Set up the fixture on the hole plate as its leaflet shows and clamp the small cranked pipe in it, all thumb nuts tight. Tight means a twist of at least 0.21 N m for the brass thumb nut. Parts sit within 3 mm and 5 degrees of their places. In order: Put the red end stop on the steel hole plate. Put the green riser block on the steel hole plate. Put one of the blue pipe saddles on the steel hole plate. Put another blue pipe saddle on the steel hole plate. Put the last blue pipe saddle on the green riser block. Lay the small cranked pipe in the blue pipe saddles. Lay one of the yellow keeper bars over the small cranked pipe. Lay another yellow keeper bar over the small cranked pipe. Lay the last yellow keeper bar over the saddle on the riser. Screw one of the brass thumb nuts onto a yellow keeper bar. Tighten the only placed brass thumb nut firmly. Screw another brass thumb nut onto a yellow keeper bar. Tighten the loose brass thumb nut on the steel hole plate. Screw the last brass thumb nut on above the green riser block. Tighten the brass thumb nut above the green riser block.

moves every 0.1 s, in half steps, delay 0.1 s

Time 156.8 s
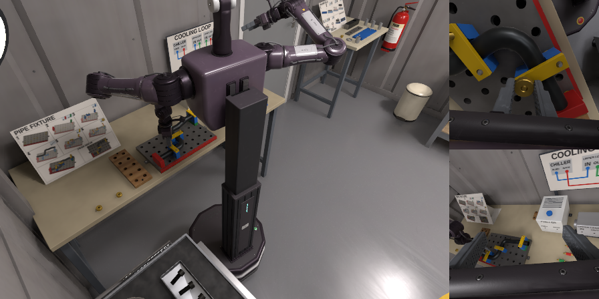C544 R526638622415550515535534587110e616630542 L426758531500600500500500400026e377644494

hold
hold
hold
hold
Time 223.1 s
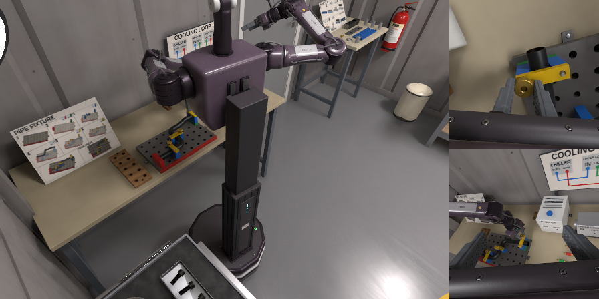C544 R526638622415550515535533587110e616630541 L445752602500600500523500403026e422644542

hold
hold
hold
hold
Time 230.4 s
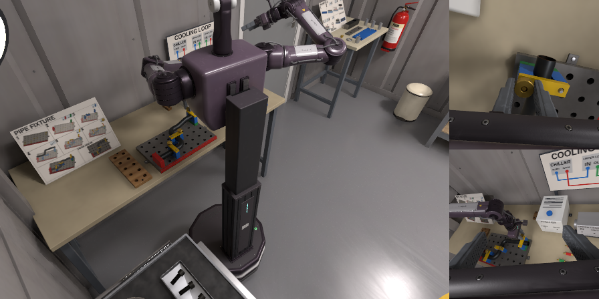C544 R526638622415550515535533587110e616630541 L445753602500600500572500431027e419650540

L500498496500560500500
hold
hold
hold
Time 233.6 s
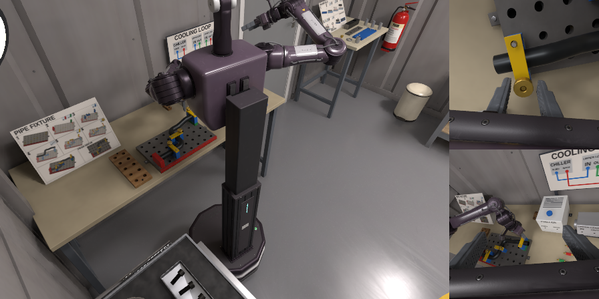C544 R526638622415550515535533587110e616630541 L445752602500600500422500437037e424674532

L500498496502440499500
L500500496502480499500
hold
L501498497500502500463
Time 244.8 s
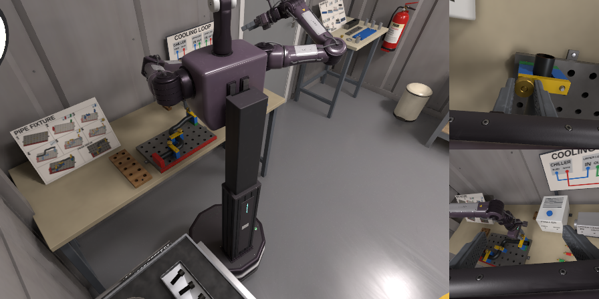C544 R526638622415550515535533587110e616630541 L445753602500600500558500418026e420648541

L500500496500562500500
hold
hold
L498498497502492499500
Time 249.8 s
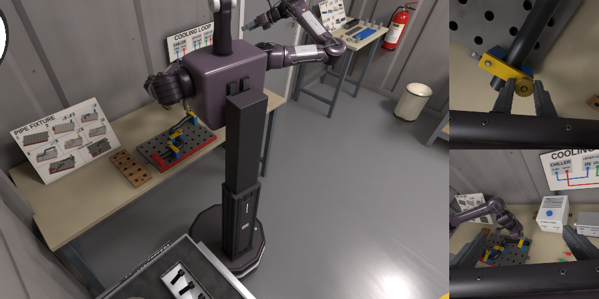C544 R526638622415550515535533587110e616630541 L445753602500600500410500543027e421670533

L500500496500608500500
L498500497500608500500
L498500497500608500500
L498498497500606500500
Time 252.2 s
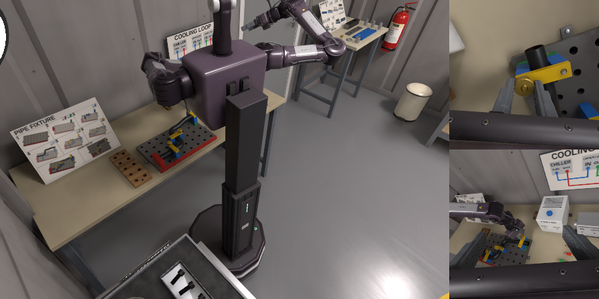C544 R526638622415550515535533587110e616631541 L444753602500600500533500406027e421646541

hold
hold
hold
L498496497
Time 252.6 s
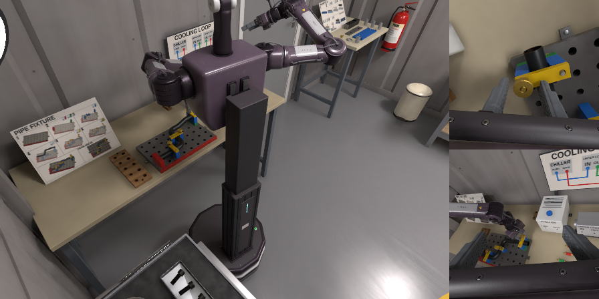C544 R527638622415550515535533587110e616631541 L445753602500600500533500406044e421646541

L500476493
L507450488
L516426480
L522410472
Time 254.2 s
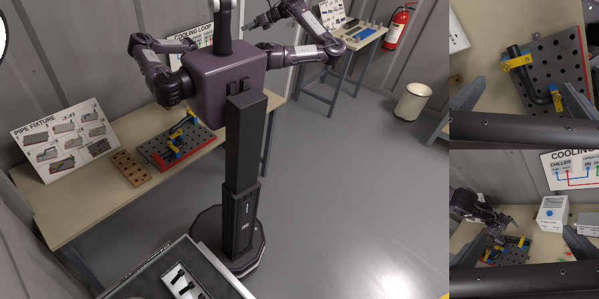C544 R526638622415550515535533587110e616630542 L453721593500600500533500406110e412624537

hold
hold
hold
hold
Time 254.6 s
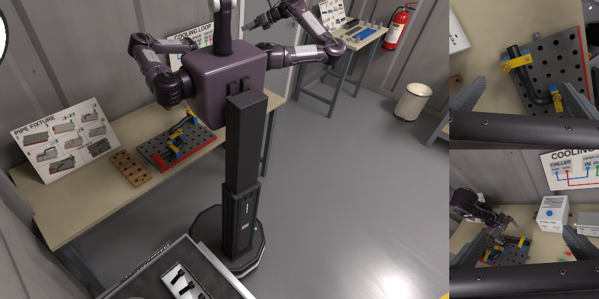C544 R526638622415550515535534587110e616630541 L453721593500600500533500406110e412624537

hold
hold
hold
hold
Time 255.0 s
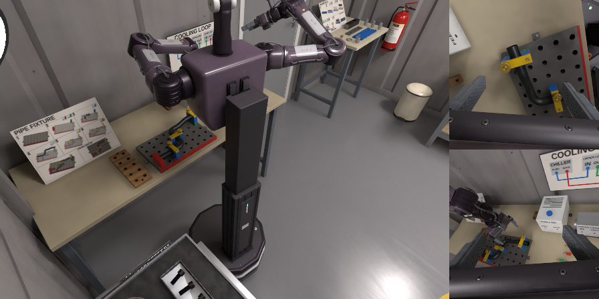C544 R526638622415550515535533587110e616630541 L453721593500600500533500406110e412624537

done
